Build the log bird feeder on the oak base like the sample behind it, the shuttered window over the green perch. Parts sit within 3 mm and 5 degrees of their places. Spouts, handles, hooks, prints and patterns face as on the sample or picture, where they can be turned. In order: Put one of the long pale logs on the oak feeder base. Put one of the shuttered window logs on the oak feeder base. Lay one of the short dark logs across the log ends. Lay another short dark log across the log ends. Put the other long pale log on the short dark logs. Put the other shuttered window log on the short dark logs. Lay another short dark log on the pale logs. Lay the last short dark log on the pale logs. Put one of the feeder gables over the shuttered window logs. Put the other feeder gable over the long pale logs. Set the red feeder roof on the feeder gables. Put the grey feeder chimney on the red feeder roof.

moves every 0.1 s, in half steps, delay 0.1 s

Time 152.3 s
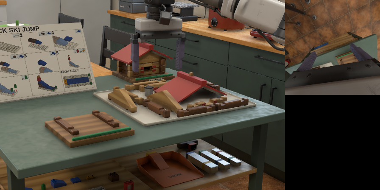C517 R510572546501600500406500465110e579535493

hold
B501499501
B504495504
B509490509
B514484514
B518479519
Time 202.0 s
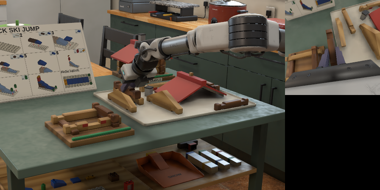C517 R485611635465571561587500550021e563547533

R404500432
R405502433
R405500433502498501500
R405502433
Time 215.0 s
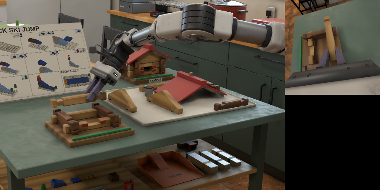C517 R455618625445575464447501585021e538544577

hold
R501506498
R501512498
R501516498
R500514500
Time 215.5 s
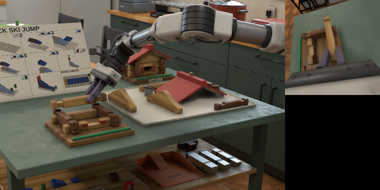C517 R455619625445575464447501585021e538545577

R500512500
R500512500
R500512500
R500512500
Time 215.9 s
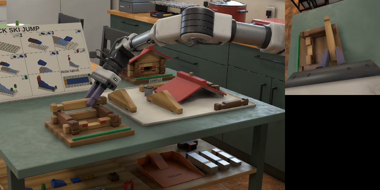C517 R455622625445575464447501585021e538547578

R500510500
R500508500
R500506500
hold
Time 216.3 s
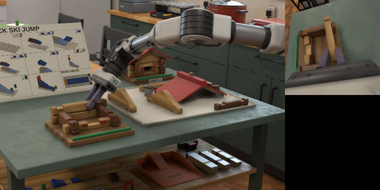C517 R455624625445575464447501585021e537548578

R500502500
hold
hold
R500500500500500500519
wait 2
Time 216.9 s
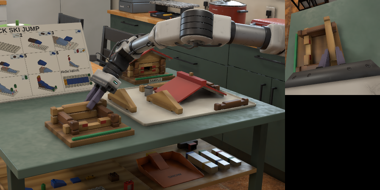C517 R455624625444575464447501585021e537548578

hold
hold
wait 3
R500496500
R500492500
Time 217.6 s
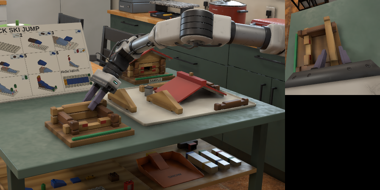C517 R455624625444575464447501585040e537548578

R500480500
R503470502
R510458511
R519454526
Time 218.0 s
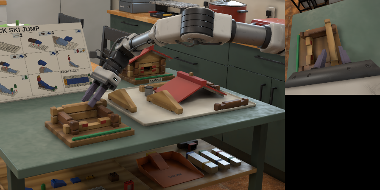C517 R455621625444575464447501585040e538546577

R532458551500502500500
R546470569
R557484586
R561494594
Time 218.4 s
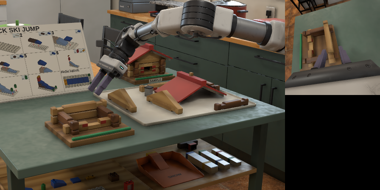C517 R462612636444575465448501585040e538541583

R564500597
R564500597
R565502596501502498500
R565500596
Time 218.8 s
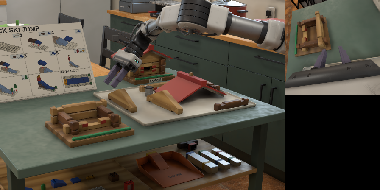C517 R473612653444575465448501585040e537541593

R565500596
R564500597
R564502597
R564500597502502501500
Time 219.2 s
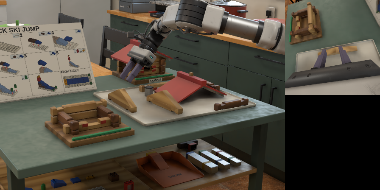C517 R486612673444575466448501586040e537543608

R565500596
R565500596
R565502596
R564502597
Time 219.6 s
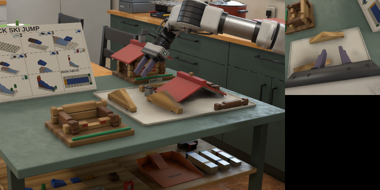C517 R499612692443575466449500586040e541546625

R564506597500502500500
R563510595
R563518595
R562524592
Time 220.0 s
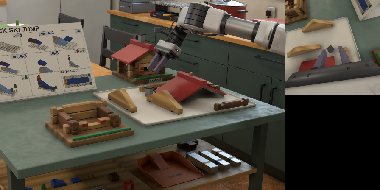C517 R512613712443575467450500586040e549550644

R557532586
R548538573
R535538553
R522534533
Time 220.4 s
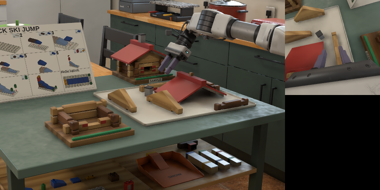C517 R523619729443575466450501586040e561557661

R509528515
R504520505501502498500
R500512500
R500506500
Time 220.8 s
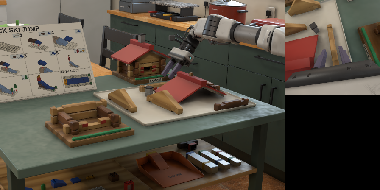C517 R526625734443575467450500587040e566562665

hold
hold
hold
R498504499
R498510499
